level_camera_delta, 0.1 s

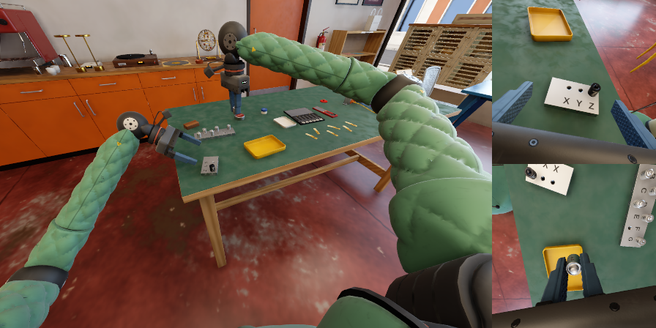R -38 254 613, 0 100 0, -59 0 81, 18. L -187 372 510, 84 54 7, 8 0 -100, 110. Camera 1298, 0 65 76, 100 0 0

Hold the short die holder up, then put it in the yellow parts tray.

R503496496500507500482 L502500493500501499500
